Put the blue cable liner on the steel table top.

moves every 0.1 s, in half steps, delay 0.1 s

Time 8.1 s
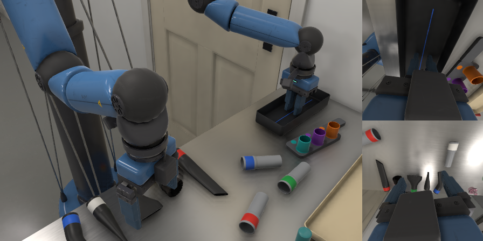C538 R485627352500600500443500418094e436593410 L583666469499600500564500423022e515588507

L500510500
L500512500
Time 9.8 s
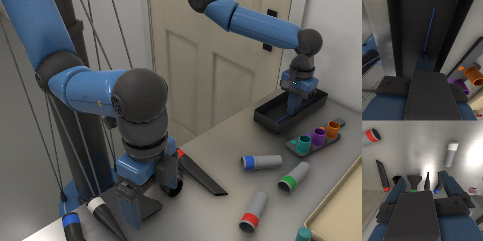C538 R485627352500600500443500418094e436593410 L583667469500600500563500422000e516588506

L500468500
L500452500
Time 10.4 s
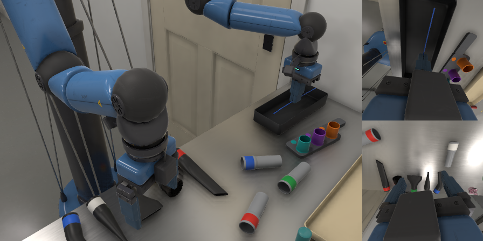C538 R485627352500600500443500418094e436593410 L583654469500600500563500422000e513589508

hold
hold
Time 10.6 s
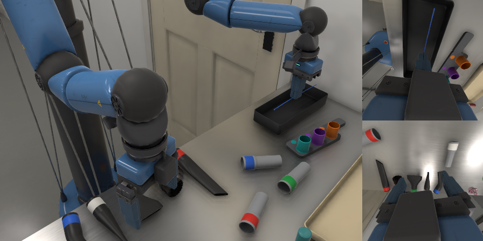C538 R485627352500600500443500418094e436593410 L583652469500600500563500422000e513589508

hold
hold
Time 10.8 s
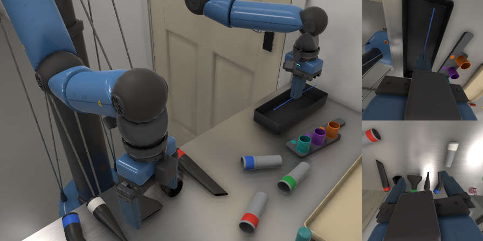C538 R485627352500600500443500418094e436593410 L583652469500600500563500422000e513589508

hold
hold
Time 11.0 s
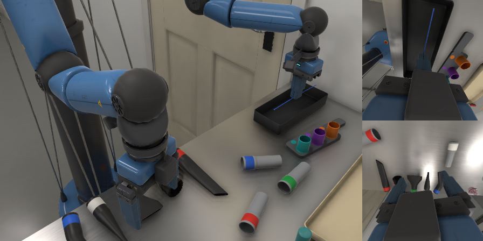C538 R485627352500600500443500418094e436593410 L583652469500600500563500422000e513589508

L500498500
hold
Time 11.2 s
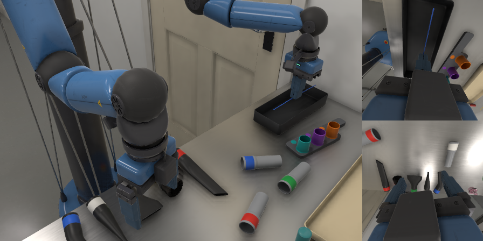C538 R485627352500600500443500418094e436593410 L583652469500600500563500422000e513589508

hold
hold
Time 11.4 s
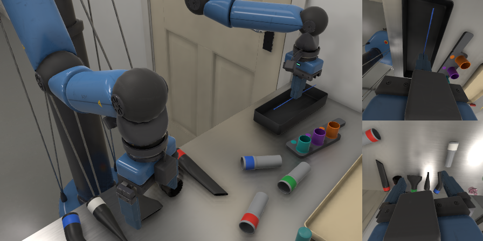C538 R485627352500600500443500418094e436593410 L583652469500600500563500422000e513589508

hold
L481500487500504500500
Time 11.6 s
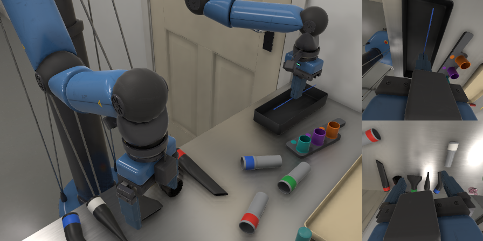C538 R485627352500600500443500418094e436593410 L583652469500600500563500422000e513589508

L459498473500510500500
L437498457500516500500
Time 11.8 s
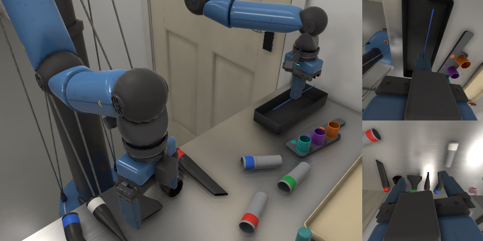C538 R485627352500600500443500418094e436593410 L581652468500600500562500421000e512590507

L422498443500522500500
L415498439500524500500
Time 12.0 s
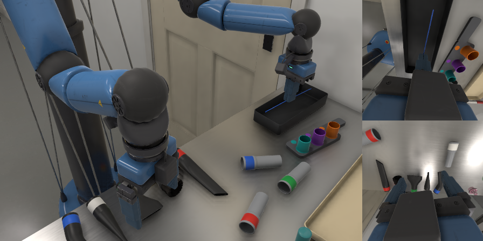C538 R485627352500600500443500418094e436593410 L575651463500600500557500418000e508592507

L415498441500524500500
L415498441500522500500
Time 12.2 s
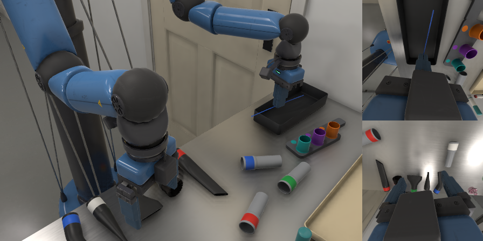C538 R485627352500600500443500418094e436593410 L565651456500600500549500413000e503594506

L415498441500522500500
L415500441499524502500
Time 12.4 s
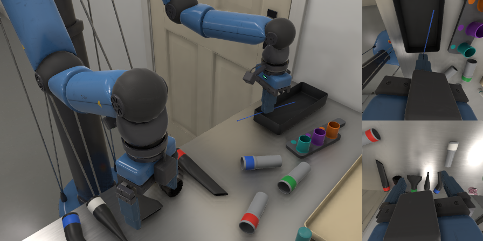C538 R485627352500600500443500418094e436593410 L556651449500600500541500409000e498595505

L417504439499524502500
L424528446499520502500
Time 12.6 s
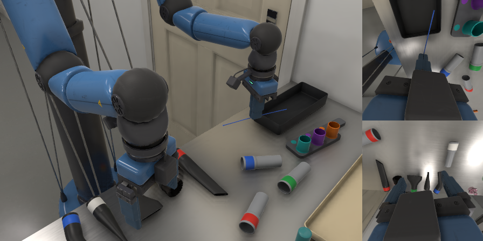C538 R485627352500600500443500418094e436593410 L546651443500600500532500405000e494596503

L437552457498516499500
L464562475
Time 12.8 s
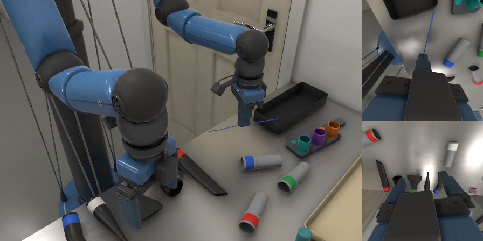C538 R485627352500600500443500418094e436593410 L538654436500600501525501403000e492596501

L488560492499502502500
L498544499
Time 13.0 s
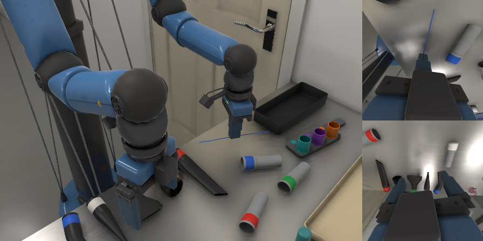C538 R485627352500600500443500418094e436593410 L533661433501600500521500402000e490596500

L500526500
L500510500
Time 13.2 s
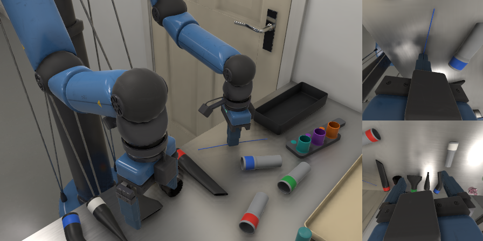C538 R485627352500600500443500418094e436593410 L533666433500600501521501402000e490596499

hold
hold
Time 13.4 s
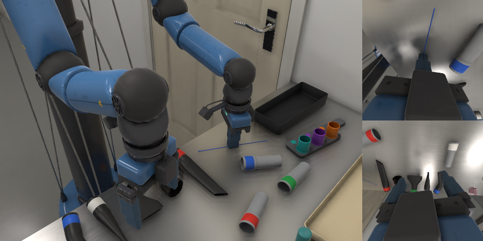C538 R485627352500600500443500418094e436593410 L533667433500600500521500402000e491596499

hold
L500500500500500500510
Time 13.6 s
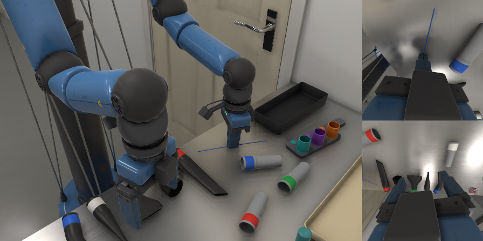C538 R485627352500600500443500418094e436593410 L533667433500600500521500402000e491596499

L500500500500500500507
hold
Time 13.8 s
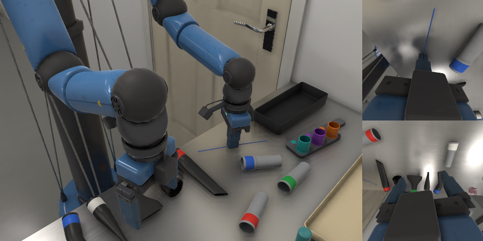C538 R485627352500600500443500418094e436593410 L533667433500600500521500402000e491596499

hold
hold
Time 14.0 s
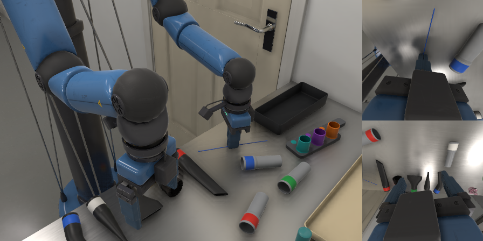C538 R485627352500600500443500418094e436593410 L533667433500600500521500402000e491596499

hold
L500498500500500500518
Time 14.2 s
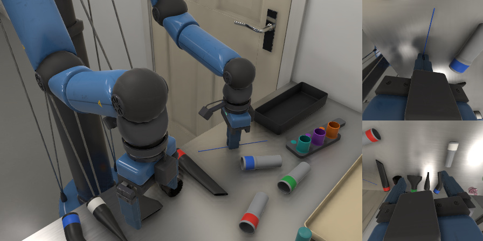C538 R485627352500600500443500418094e436593410 L533667433500600500521500402004e491596499

L500488500
L500470500
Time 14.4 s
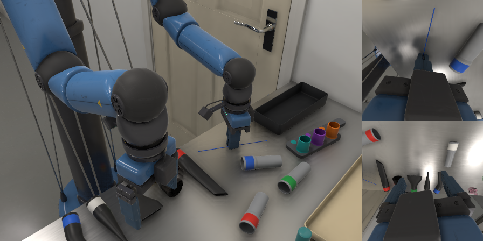C538 R485627352500600500443500418094e436593410 L533667433500600500521500402004e491596499

L500436500
L500408500
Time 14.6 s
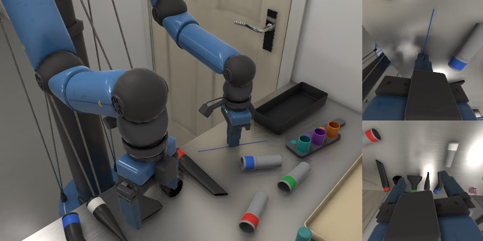C538 R485627352500600500443500418094e436593410 L533664433500600500521500402008e490596500

L499408502
L499424502
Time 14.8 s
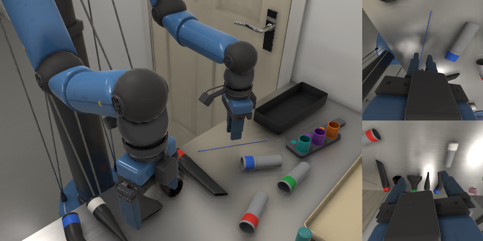C538 R485627352500600500443500418094e436593410 L533654433500600500521500402022e490596500

L500456500
hold
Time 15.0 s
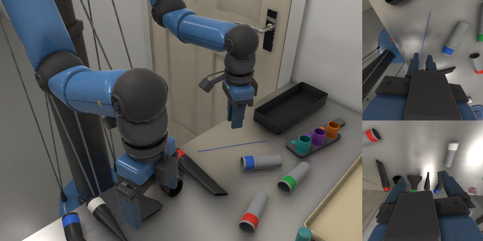C538 R485627352500600500443500418094e436593410 L533645433500600500521500402022e490596500

hold
hold
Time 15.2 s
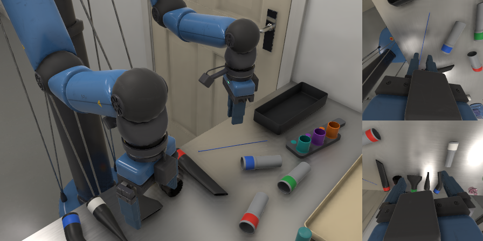C538 R485627352500600500443500418094e436593410 L533644433500600500521500402022e490596500

hold
hold
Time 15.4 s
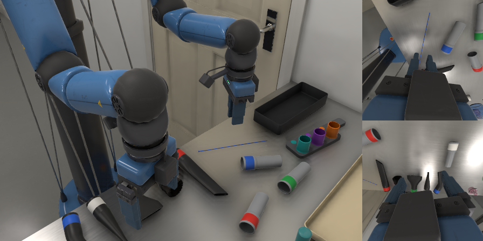C538 R485627352500600500443500418094e436593410 L533644433500600500521500402022e490596500

hold
hold
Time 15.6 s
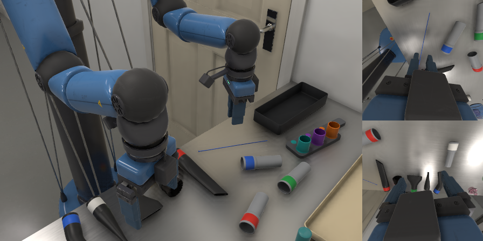C538 R485627352500600500443500418094e436593410 L533644433500600500521500402022e490596500

hold
hold
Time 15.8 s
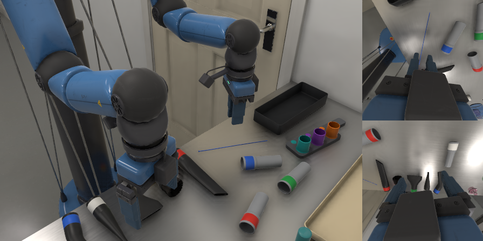C538 R485627352500600500443500418094e436593410 L533644433500600500521500402022e490596500

hold
hold
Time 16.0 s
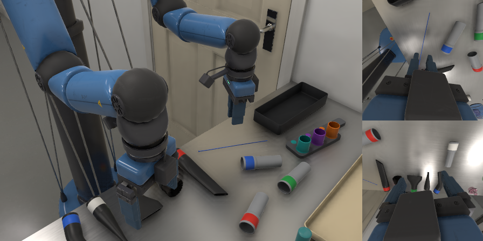C538 R485627352500600500443500418094e436593410 L533644433500600500521500402022e490596500

hold
hold
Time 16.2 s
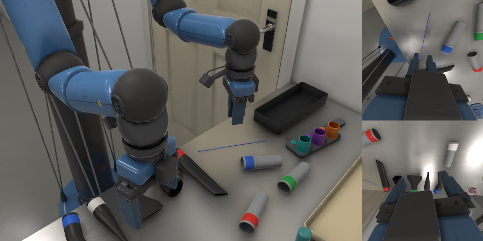C538 R485627352500600500443500418094e436593410 L533644433500600500521500402022e490596500

hold
hold
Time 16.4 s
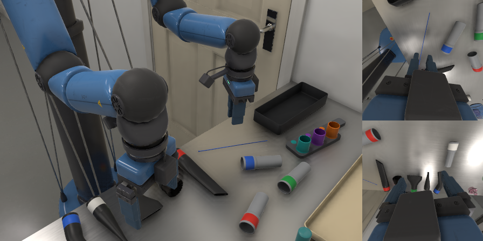C538 R485627352500600500443500418094e436593410 L533644433500600500521500402022e490596500

hold
hold
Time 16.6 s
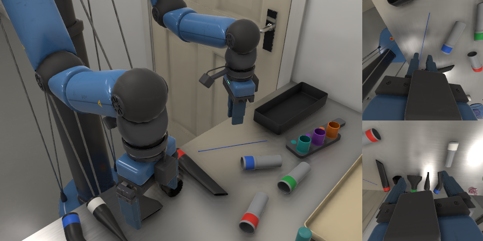C538 R485627352500600500443500418094e436593410 L533644433500600500521500402022e490596500

hold
hold
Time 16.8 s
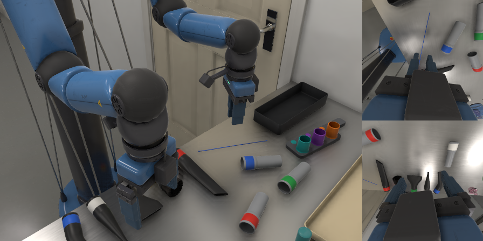C538 R485627352500600500443500418094e436593410 L533644433500600500521500402022e490596500

hold
hold
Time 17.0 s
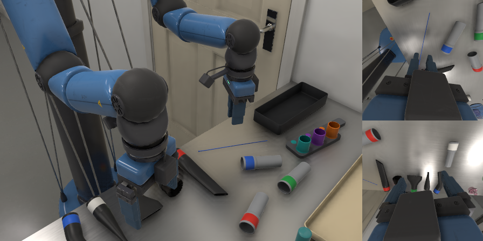C538 R485627352500600500443500418094e436593410 L533644433500600500521500402022e490596500

hold
hold
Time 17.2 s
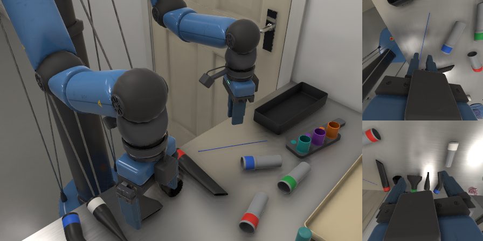C538 R485627352500600500443500418094e436593410 L533644433500600500521500402022e490596500

hold
hold
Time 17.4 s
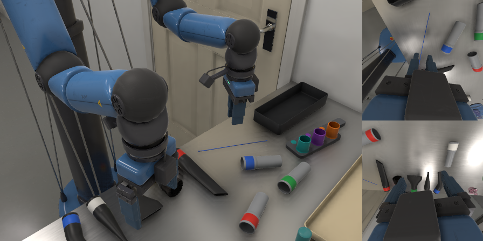C538 R485627352500600500443500418094e436593410 L533644433500600500521500402022e490596500

hold
hold
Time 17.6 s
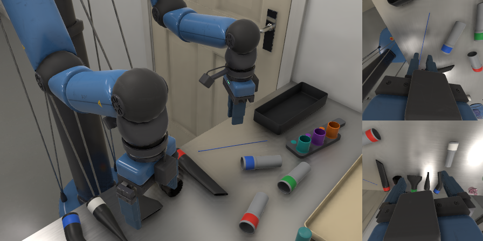C538 R485627352500600500443500418094e436593410 L533644433500600500521500402022e490596500

hold
hold
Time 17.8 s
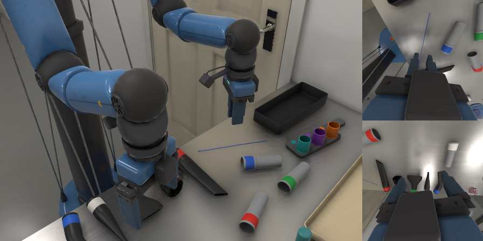C538 R485627352500600500443500418094e436593410 L533644433500600500521500402022e490596500

hold
hold
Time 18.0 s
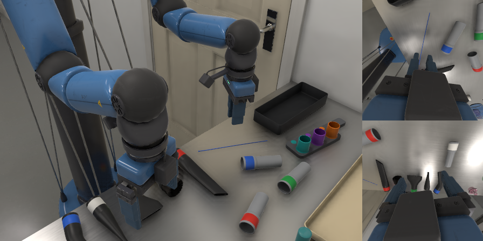C538 R485627352500600500443500418094e436593410 L533644433500600500521500402022e490596500

hold
hold
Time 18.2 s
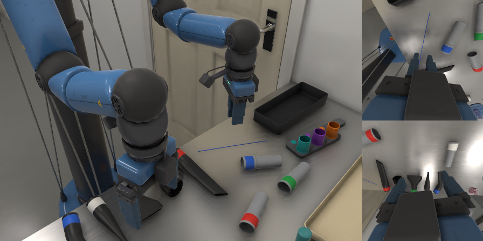C538 R485627352500600500443500418094e436593410 L533644433500600500521500402022e490596500

hold
hold
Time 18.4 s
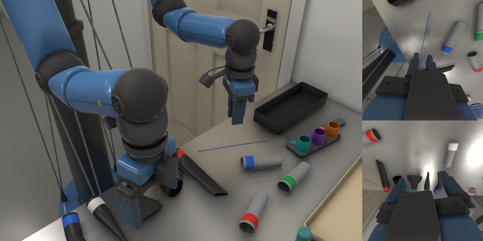C538 R485627352500600500443500418094e436593410 L533644433500600500521500402022e490596500

done
